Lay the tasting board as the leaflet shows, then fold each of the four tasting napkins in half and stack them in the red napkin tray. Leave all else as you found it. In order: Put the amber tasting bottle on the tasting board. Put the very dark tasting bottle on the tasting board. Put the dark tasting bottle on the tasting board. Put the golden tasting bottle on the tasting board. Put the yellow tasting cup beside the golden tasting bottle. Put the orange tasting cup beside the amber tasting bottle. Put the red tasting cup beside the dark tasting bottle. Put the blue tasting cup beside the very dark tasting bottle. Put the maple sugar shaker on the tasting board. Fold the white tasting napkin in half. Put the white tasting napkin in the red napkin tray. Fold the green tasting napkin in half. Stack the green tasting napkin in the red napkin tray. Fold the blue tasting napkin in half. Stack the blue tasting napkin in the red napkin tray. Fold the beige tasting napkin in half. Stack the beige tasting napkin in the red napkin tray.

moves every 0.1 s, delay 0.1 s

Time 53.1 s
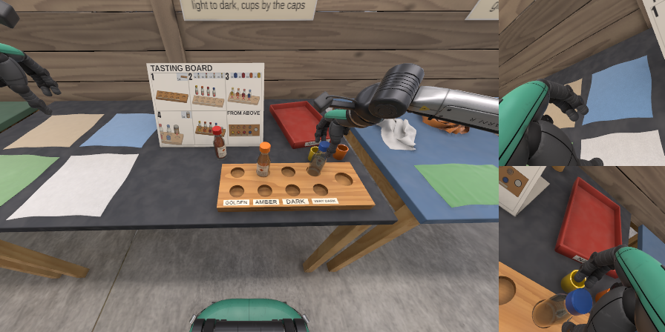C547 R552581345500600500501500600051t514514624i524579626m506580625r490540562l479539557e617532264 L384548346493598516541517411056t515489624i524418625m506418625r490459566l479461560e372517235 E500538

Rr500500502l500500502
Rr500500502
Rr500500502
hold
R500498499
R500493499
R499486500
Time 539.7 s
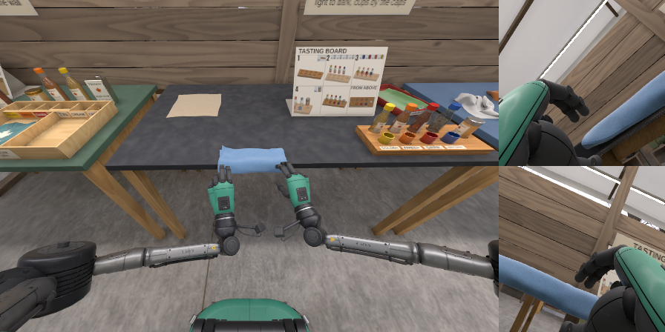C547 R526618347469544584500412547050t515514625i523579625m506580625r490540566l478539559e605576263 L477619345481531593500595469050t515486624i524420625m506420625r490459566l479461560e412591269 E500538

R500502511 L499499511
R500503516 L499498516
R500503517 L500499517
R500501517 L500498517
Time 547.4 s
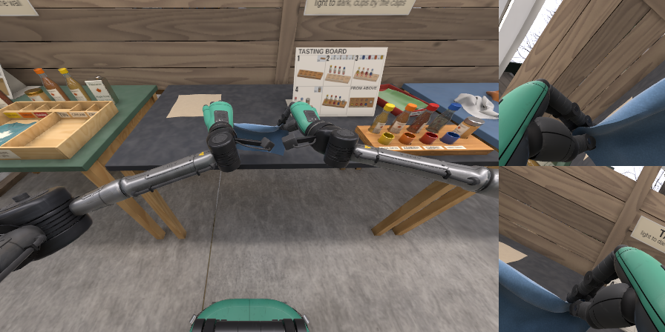C547 R525577366470572563494433574000t514539625i523547625m507550626r490543556l478542551e611550271 L477577367475569568502570429000t515462626i524449626m506450625r490457556l478458551e410572285 E500538

hold
hold
hold
hold
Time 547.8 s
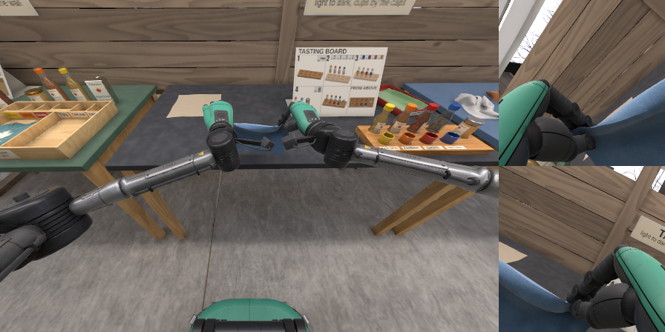C547 R525577366470572563495433574000t514539625i523547625m507550626r490543556l478542551e611550271 L477577367475569568502570429000t515462626i524449626m506450625r490457556l478458551e410572285 E500538

hold
hold
R499492499499500499500 L498492499
R497484497499501499500 L497484499498500501500
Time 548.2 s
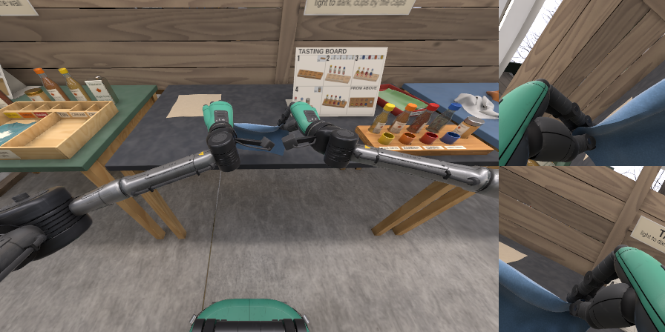C547 R525577366470572563494433574000t514539625i523547625m507550626r490543556l478542551e611550271 L477577367475569568502570429000t515462626i524449626m506450625r490457556l478458551e410572285 E500538

R494476494499501498500 L495475498497500501500
R491472492499501498500 L492472497497500501500
R489470492499502498500e496484508 L490470497497500501500
R488472492499502498500 L489472496497500502500
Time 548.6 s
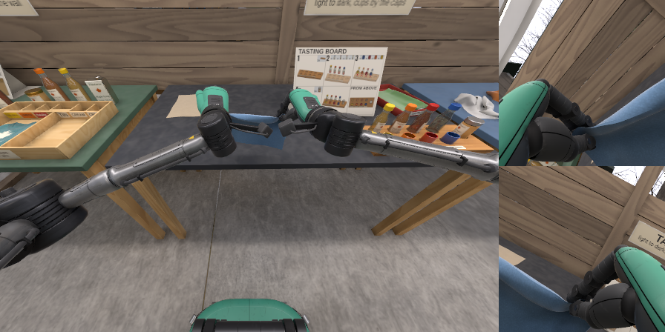C547 R522566364473573562494434575000t514539625i523548625m507550626r490543556l478542551e611546272 L474566367474571565501568426000t515462626i524449626m506450625r490457556l478458551e409569286 E500538

R486474492499501498500 L488473496497500502500e492485503
R486476491498501498500 L486476496497500502500
R485477491498502498500 L486477496498500501500
R484478490499502498500 L485479496498500501500
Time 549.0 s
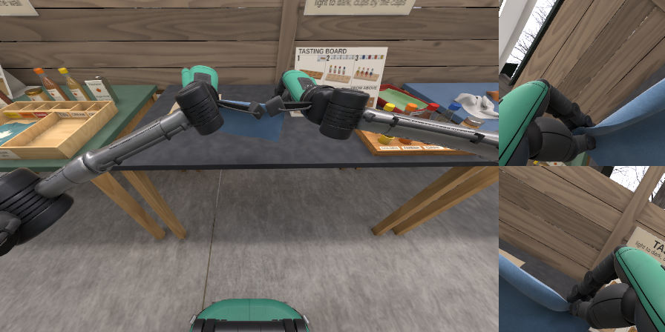C547 R517556361477575561494436577000t514539625i523548625m507550626r490543556l478542551e608540276 L469556365472573562499565424000t515462626i524449626m506450625r490457556l478458551e406563287 E500538

R481481490499501498500 L483481496498500501500
R480482490499501499500e485486514 L481482495498500502500
R478483491498502499500e482487516 L478483495
R476483490e479489517 L476483495499501501500
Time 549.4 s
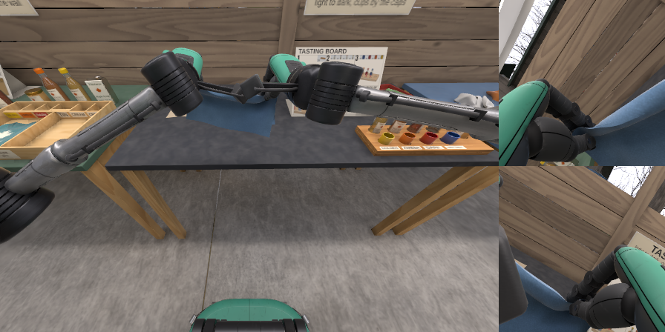C547 R509548356479577561495437578000t514539625i523548625m507550626r490543556l478542551e603536282 L461548363471574560498562422000t515462626i524449626m506450625r490457556l478458551e401559286 E500538

R473485490499501499500e475491518 L474485495499501501500
R473488490499502499500e475490517 L474488494499501502500
R476490491499502499500 L477490495
R482493492 L483494496
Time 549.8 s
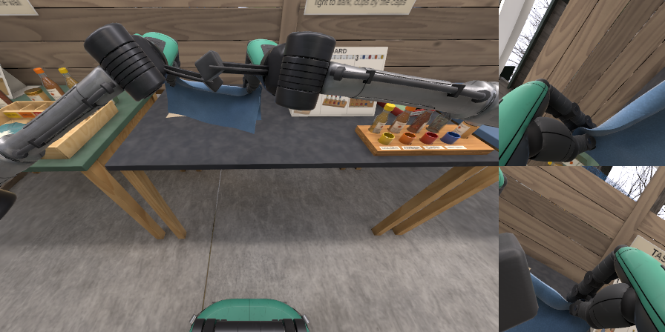C547 R498542352482578560496439579000t514539625i523548625m507550626r490543556l478542551e593531289 L450542361470574560495561421000t515462626i524449626m506450625r490457556l478458551e393556280 E500538

R491496496 L491496498
R498498499
hold
hold
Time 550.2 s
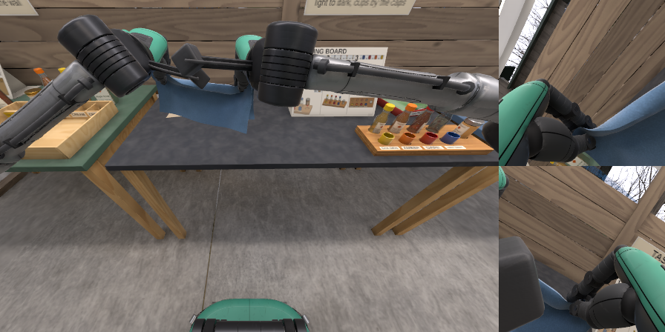C547 R494540351483578560496439579000t514539625i523548625m507550626r490543556l478542551e588530292 L447541360470575560495561421000t515462626i524449626m506450625r490457556l478458551e390555277 E500538

hold
hold
hold
R500500500
